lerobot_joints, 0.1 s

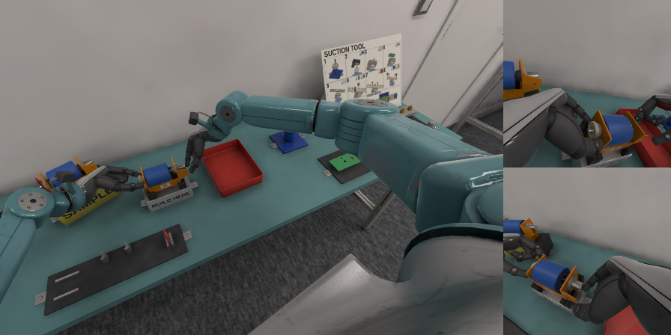R joints 69 37 -76 76 80 -49 53, 574 -132 112, -23 59 -77, 95 -3 -31, 15, tips 15 26 124, 15 68 126, 6 43 75. L joints 50 12 -40 55 82 -45 24, 606 9 105, -19 -85 -49, -98 10 19, 21, tips 16 -22 124, 15 -71 125, 6 -45 62. Torso joints 379. Base. Head -33 48. Camera 112 -43 584, 57 -36 -74, -54 -84 0
{"right_j1.pos": 69.2, "right_j2.pos": 37.3, "right_j3.pos": -75.7, "right_j4.pos": 76.4, "right_j5.pos": 80.4, "right_j6.pos": -48.7, "right_j7.pos": 52.6, "right_grip.pos": 16, "right_thumb_x.pos": 15.1, "right_thumb_y.pos": 25.8, "right_thumb_z.pos": 124.2, "right_index_x.pos": 15.4, "right_index_y.pos": 68.5, "right_index_z.pos": 125.7, "right_middle_x.pos": 6.5, "right_middle_y.pos": 43.1, "right_middle_z.pos": 74.5, "left_j1.pos": 50.3, "left_j2.pos": 12.5, "left_j3.pos": -40.3, "left_j4.pos": 54.9, "left_j5.pos": 81.7, "left_j6.pos": -45.1, "left_j7.pos": 23.9, "left_grip.pos": 22, "left_thumb_x.pos": 15.6, "left_thumb_y.pos": -21.6, "left_thumb_z.pos": 124.0, "left_index_x.pos": 15.1, "left_index_y.pos": -71.2, "left_index_z.pos": 125.1, "left_middle_x.pos": 6.3, "left_middle_y.pos": -44.6, "left_middle_z.pos": 62.4, "t1.pos": 379.2, "forward.pos": 0.0, "left.pos": 0.0, "turn_left.pos": 0.0, "pan.pos": -32.8, "tilt.pos": 47.7}

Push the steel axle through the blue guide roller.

{"right_j1.pos": 69.2, "right_j2.pos": 37.3, "right_j3.pos": -75.7, "right_j4.pos": 76.4, "right_j5.pos": 80.5, "right_j6.pos": -48.7, "right_j7.pos": 52.6, "right_grip.pos": 15, "right_thumb_x.pos": 15.1, "right_thumb_y.pos": 25.1, "right_thumb_z.pos": 124.0, "right_index_x.pos": 15.0, "right_index_y.pos": 67.9, "right_index_z.pos": 125.6, "right_middle_x.pos": 6.4, "right_middle_y.pos": 43.1, "right_middle_z.pos": 73.7, "left_j1.pos": 50.3, "left_j2.pos": 13.0, "left_j3.pos": -39.7, "left_j4.pos": 54.6, "left_j5.pos": 82.4, "left_j6.pos": -45.7, "left_j7.pos": 22.9, "left_grip.pos": 21, "left_thumb_x.pos": 15.8, "left_thumb_y.pos": -21.8, "left_thumb_z.pos": 124.1, "left_index_x.pos": 15.2, "left_index_y.pos": -71.4, "left_index_z.pos": 125.1, "left_middle_x.pos": 6.3, "left_middle_y.pos": -43.2, "left_middle_z.pos": 68.4, "t1.pos": 379.2, "forward.pos": 0.0, "left.pos": 0.0, "turn_left.pos": 0.0, "pan.pos": -32.6, "tilt.pos": 47.7}
